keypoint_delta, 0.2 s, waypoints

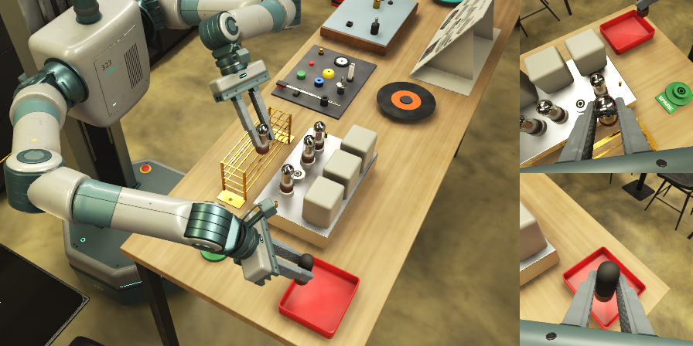R 86 906 547, 67 73 13, 19 0 -98, 28. L 7 851 861, 37 79 -49, -79 -1 -62, 28. Base. Camera 1048, 0 75 66, 100 0 0

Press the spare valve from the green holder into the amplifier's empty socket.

R500500500505500472494500528 L523502540518500511498500504 B500500500
